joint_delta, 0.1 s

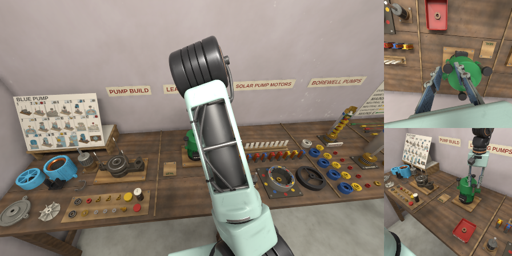R joints -16 40 -34 93 26 55 139, 559 -74 213, 0 0 -100, -24 97 0, 38. Torso joints 435. Base. Camera 2 119 779, 73 -14 -66, -19 -98 0

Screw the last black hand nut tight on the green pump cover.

R544483565500447487254500 B500500500
